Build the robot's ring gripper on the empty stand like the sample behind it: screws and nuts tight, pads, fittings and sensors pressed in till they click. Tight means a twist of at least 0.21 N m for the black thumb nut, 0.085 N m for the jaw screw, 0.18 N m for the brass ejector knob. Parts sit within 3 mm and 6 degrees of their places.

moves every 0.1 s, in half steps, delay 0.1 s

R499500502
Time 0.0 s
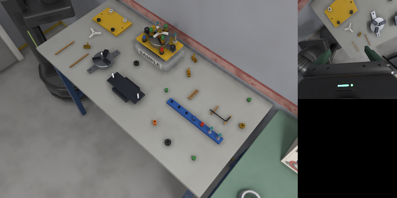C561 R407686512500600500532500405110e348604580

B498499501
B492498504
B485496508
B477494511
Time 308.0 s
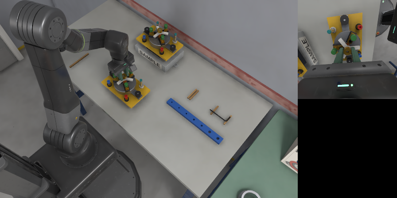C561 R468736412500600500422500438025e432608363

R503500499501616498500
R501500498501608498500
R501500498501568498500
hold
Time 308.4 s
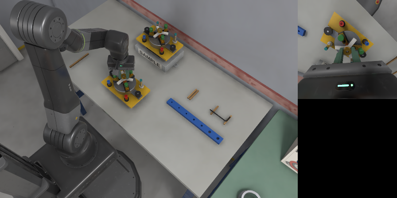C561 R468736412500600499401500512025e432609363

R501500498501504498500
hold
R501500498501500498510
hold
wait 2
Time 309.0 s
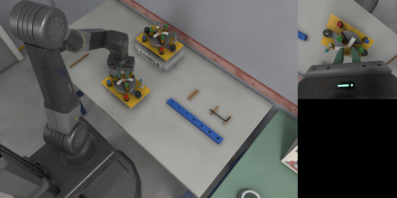C561 R468736412500600500401500516025e432608363

R501500498500492500500
R500500500500454500500
R500500500500412500500
R500498500500390500500
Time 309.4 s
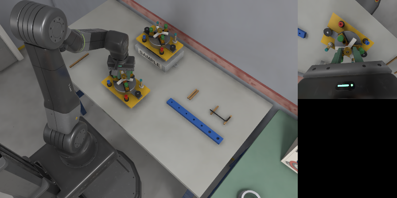C561 R469737412501600500400501502035e432608363

R501498498500388500500
R501498498500388500500
R500500500500386500500
R500500500500386500500
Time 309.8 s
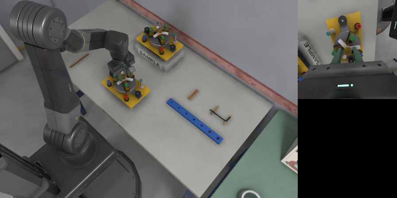C561 R469737412501600500430501429035e432608363

R498500499500388500500
R499500497500388500500
R501498498500388500500
R501498498500388500500
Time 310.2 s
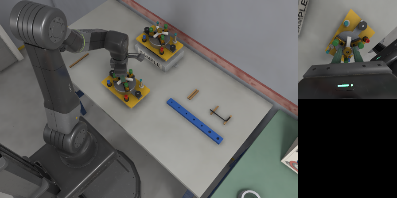C561 R469737412500600501507501400035e432608363

R500500500500388500500
R498500499498386499500
R498500499498386499500
R499500497500388500500
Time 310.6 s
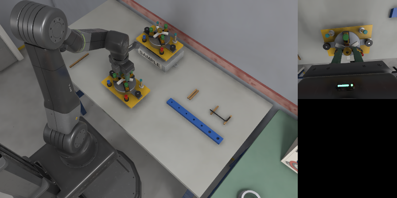C561 R469737412500600500579500438035e432608363

R501500498500388500500
R501498498500388500500
R500498500500388500500
R499498497500388500500
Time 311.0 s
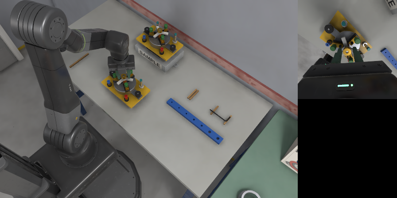C561 R469737412500600500599500517035e432609363

R499500497498386499500
R501500498500386500500
R500500500500388500500
R501498498500388500500
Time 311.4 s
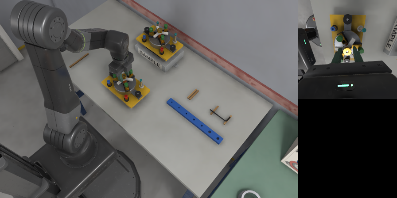C561 R469737412500600500553500585035e432609363

R499500497500388500500
R501500498500388500500
R500500500500386500500
R500498500500386500500
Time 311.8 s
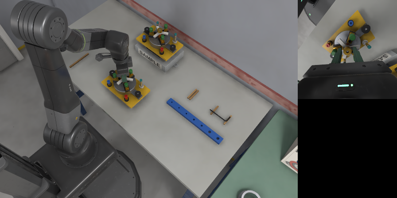C561 R469737412500600499473501596035e432609364

R498498499500396500465
R499500497500434500500
hold
R501500498500496500500
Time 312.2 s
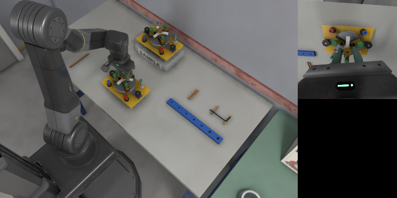C561 R469737412501600499417501556026e432609363

R501500498500508500500
R501500498500548500500
R501500498500588500500
R501500498500608500500
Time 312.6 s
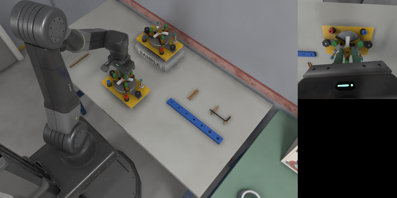C561 R469737412500600499425501566025e432609363

R501498498500612500500
R501498498501614498500
R501498498501614498500
R500498500500612500500
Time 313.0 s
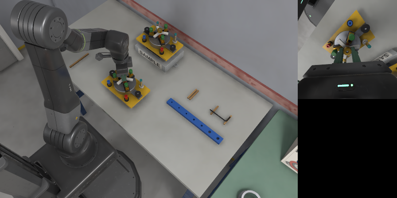C561 R469737412500600499497501600025e432609363

R500498500500612500500
R500498500501612498500
R500498500502612501500
R500498500502614501500
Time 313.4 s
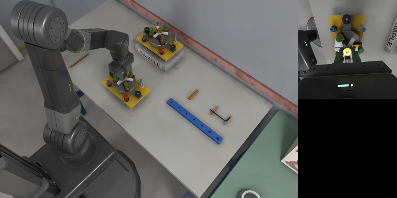C561 R469737412500600499572500569025e432609364

R500498500501614498500
R500498500501612498500
R500498500500612500500
R502498501500612500500
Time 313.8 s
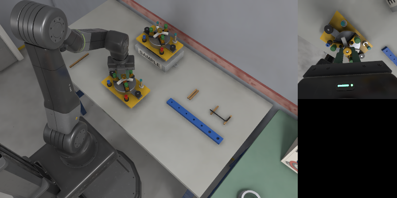C561 R468737412500600500600500493025e432609363

R502498501501612498500
R502498501501614498500
R502498501501614498500
R502498501501612498500
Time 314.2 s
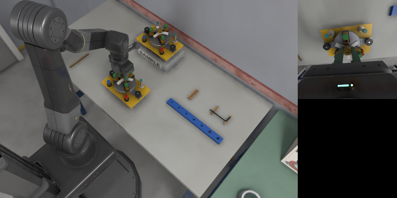C561 R468737412500600500561500421025e432609363

R502498501501612498500
R503498499501612498500
R503498499501612498500
R503498499501614498500
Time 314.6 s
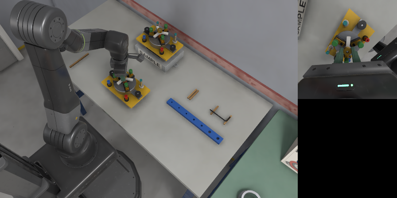C561 R468737412500600500482500402025e432609363

R503498499501614498500
R503498499501612498500
R503498499501612498500
R503498499501612498500
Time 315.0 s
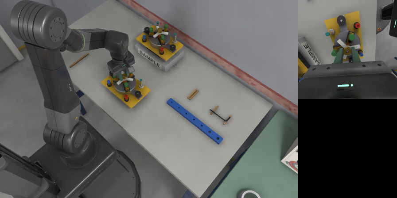C561 R468737412500600500415500447025e432609364

R501498498501606498500
R501498498501566498500
R501496498501524498500
hold
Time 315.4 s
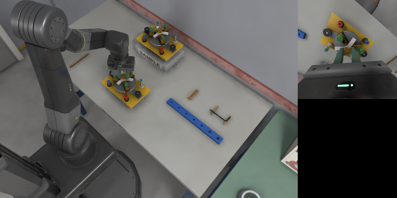C561 R468737412500600500401500514025e432609364

hold
hold
hold
R501496498501500498510
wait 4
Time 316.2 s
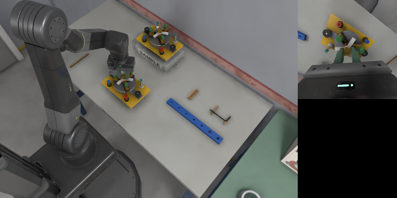C561 R468737412500600500401500516025e432609363

hold
R501500498500476500500
R501500498500430500500
R500500500500398500500
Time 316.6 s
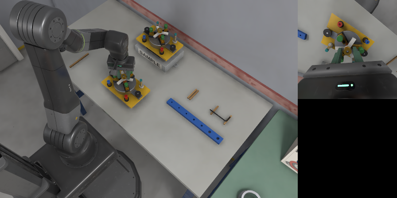C561 R469736412501600500400501509035e432608363

R500500500498388499500
R500500500498388499500
R499500497500388500500
R499500497500388500500
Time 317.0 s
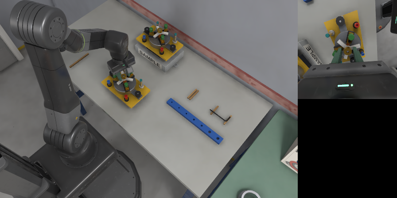C561 R469737412501600500423501436035e432609363

R501498498500388500500
R500498500500388500500
R500498500500386500500
R498500499500386500500
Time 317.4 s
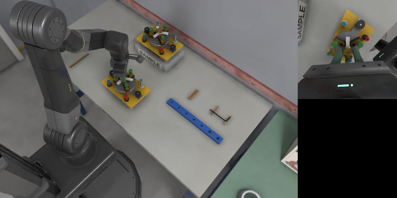C561 R469737412501600501496501400035e432608363

R501500498497388501500
R501500498498388499500
R500500500500388500500
R498498499500388500500
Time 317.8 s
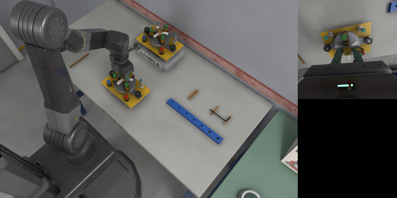C561 R469737412500600500572500430035e432608363

R499498497500388500500
R499500497500386500500
R499500497498386499500
R500498500498388499500
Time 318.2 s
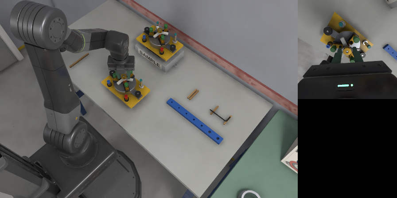C561 R469737412500600501600500507035e432608363

R500498500500388500500
R501500498500388500500
R499500497500388500500
R499500497500386500500
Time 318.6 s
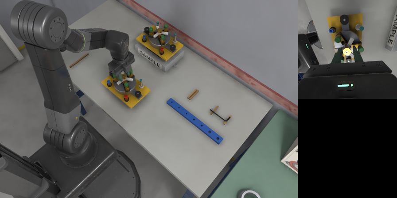C561 R469737412500600500562500578035e432609363

R501498498500386500500
R501498498500388500500
R500500500500388500500
R498500499500388500500
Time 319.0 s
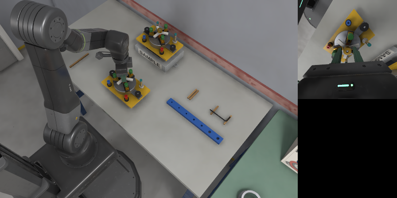C561 R469737412500600500483500599035e432609363

R501500498500388500500
R501498498500412500465
R501498498500456500500
hold
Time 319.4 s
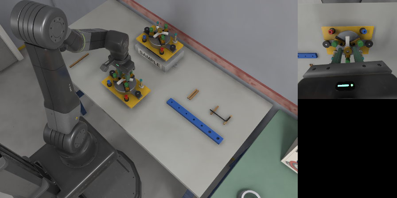C561 R469737412500600500419501559035e432609363

R501500498
hold
hold
R501500498500526500500
R501500498500570500500
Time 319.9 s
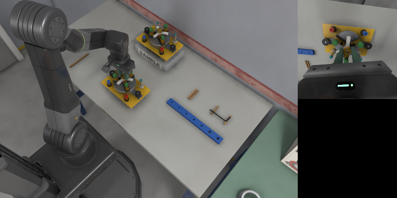C561 R469737412500600500416500555025e432609363

R501500498500600500500
R501500498500610500500
R499500497500612500500
R499500497500614500500
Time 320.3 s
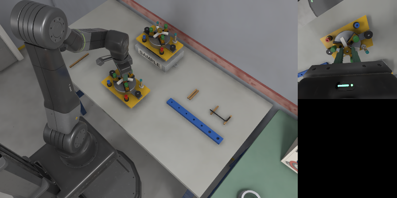C561 R469737412500600500466500594025e432609363

R498500499500614500500
R500500500500612500500
R500500500500612500500
R500500500500614500500
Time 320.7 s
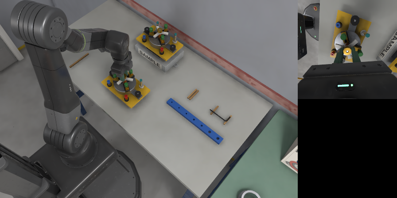C561 R469737412500600500547500588025e432609363

R500500500501614498500
R500498500501612498500
R500498500500612500500
R500498500500612500500
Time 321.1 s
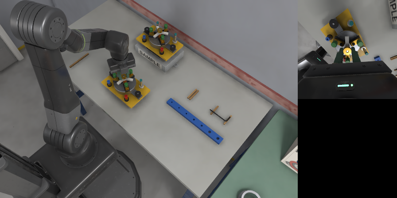C561 R468737412500600500597500524025e432609363

R502498501501612498500
R502498501503614499500
R502498501503614499500
R502498501500612500500
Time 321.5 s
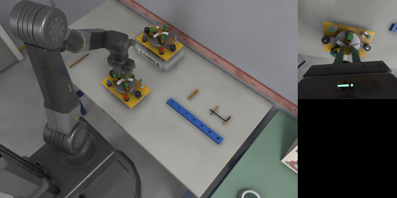C561 R468737412500600500583500444025e432608363

R502498501500612500500
R502498501501612498500
R502498501501614498500
R503498499503614499500
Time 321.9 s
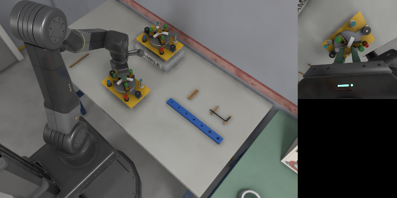C561 R468737412500600500514500401025e432609363

R503498499503612499500
R503498499501612498500
R503498499501612498500
R503498499501612498500
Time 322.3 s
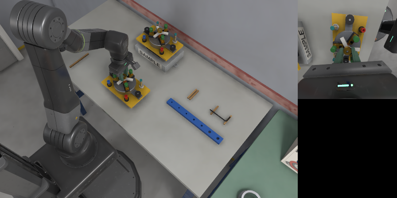C561 R468737412501600500435500424025e432609363

R503498499501614498500
R503498499501614498500
R501498498501588498500
R501498498501542498500
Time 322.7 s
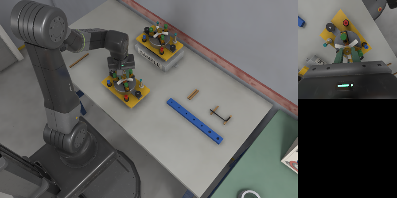C561 R468737412500600499400500497025e432609364

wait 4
R501496496
hold
hold
R501496496500502500510
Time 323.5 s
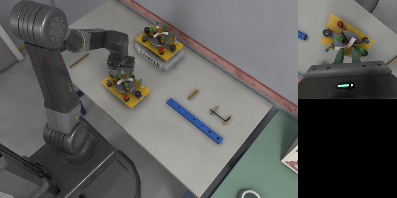C561 R468737412500600500401500516025e432609363

hold
hold
hold
hold
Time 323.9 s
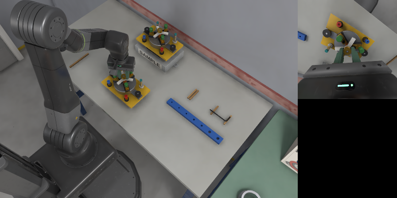C561 R469737412500600500401500516034e432609363

hold
R500500500500474500500
R500500500500432500500
R499500497500402500500
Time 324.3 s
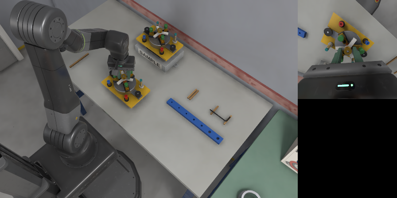C561 R469736412500600500400500502035e432608363

R499500497500392500500
R500498500500390500500
R500498500500390500500
R500500500500390500500
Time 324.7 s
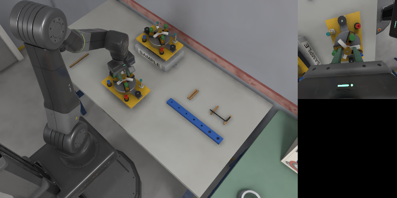C561 R469736412501600500428501430035e432608363

R499500497500390500500
R499500497500390500500
R501498498500390500500
R500498500500390500500
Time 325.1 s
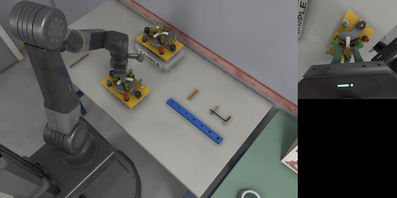C561 R469737412501600500502500400035e432608363

R500500500500390500500
R498500499500390500500
R501500498500390500500
R501498498500390500500
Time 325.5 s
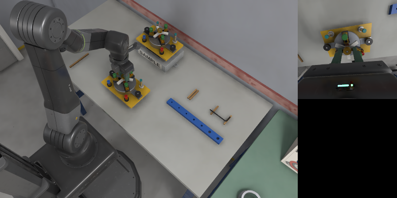C561 R469737412500600501574500433035e432608363

R501498498498390499500
R498498499498390499500
R498500499500390500500
R499500497500392500500
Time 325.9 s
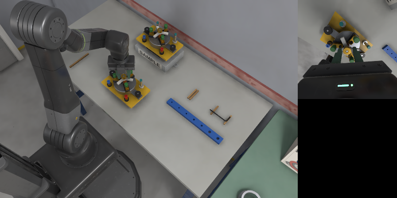C561 R469736412500600500600500509035e432608363

R501500498500392500500
R501500498500414500466
R501500498500458500500
hold
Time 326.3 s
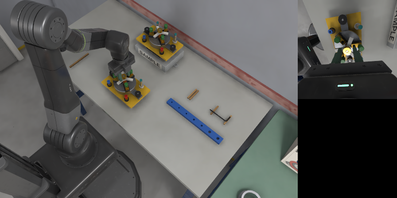C561 R469737412500600500572500569035e432609363

R498498499
R500498500500500500500
hold
R500498500500524500500
R500498500500570500500
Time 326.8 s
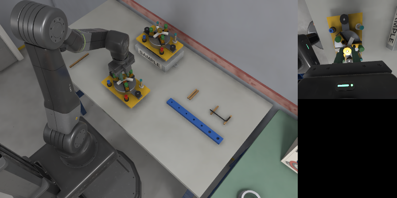C561 R469737412500600500572500569025e432609363

R500498500500602500500
R500498500500612500500
R500498500501614498500
R502498501501614498500
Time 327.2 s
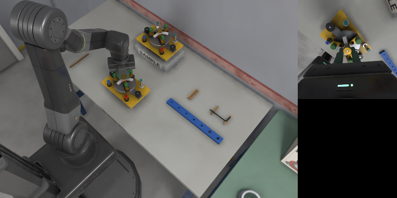C561 R468737412500600500600500503025e432608363

R502498501500614500500
R502498501500612500500
R502498501501612498500
R502498501501614498500
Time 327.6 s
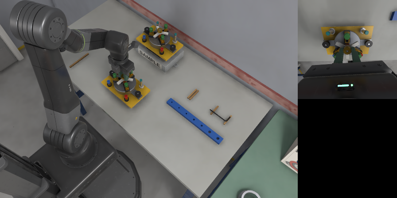C561 R468737412500600500569500428025e432608363

R504498500501614498500
R504498500501612498500
R504498500501612498500
R504498500501614498500
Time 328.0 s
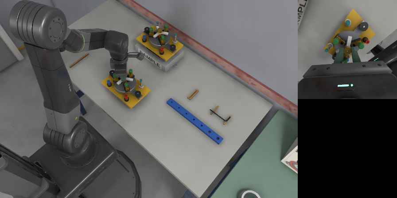C561 R468737412500600500493500400025e432608363

R505498498501588498500
R503498497501544498500
hold
hold
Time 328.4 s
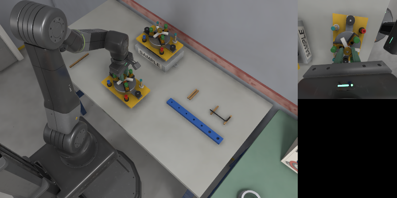C561 R469737412501600500445501416025e432608363

R500498500500524500500
R500498500500542500500
R500498500502532501500
R500498500502514501500
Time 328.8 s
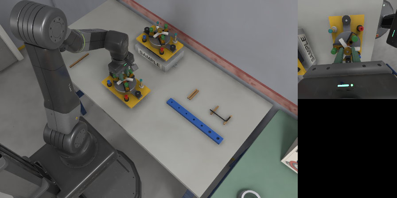C561 R469737412501600500431500427025e432608363

hold
hold
R500498500501526498500
R500498500501544498500
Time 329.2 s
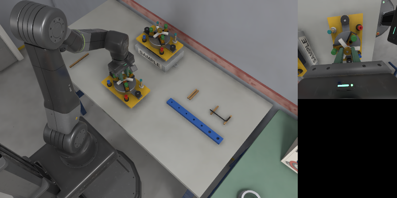C561 R469737412500600500428500430025e432608363

R500498500500534500500
hold
hold
R501498498501502498510
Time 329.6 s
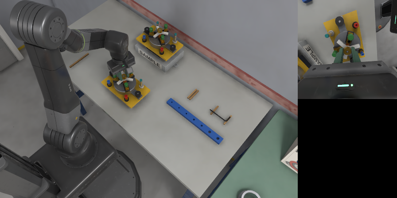C561 R469737412501600500416500445025e432608363

R501498498501502498509
hold
hold
R501496498
